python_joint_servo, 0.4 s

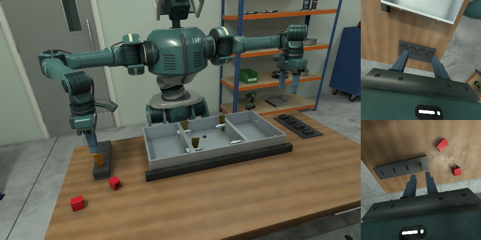R joints 99 70 -101 98 -87 87 -62, 446 -394 116, -1 0 -100, 100 0 -1, 24. L joints 94 80 -80 116 -83 101 -52, 372 366 188, 1 -1 -100, -100 0 -1, 60. Torso joints 348. Base. Camera 1100 -258 489, -87 20 -44, 25 97 -5
right.servo_j([1.734, 1.227, -1.770, 1.715, -1.525, 1.525, -1.089])
right.gripper.move(0.024)
left.servo_j([1.636, 1.388, -1.397, 2.031, -1.452, 1.766, -0.914])
left.gripper.move(0.060)
torso.move(0.348)
base.move(0.000, 0.000, 0.000)

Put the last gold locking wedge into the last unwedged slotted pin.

right.servo_j([1.683, 1.218, -1.784, 1.721, -1.550, 1.465, -1.063])
right.gripper.move(0.015)
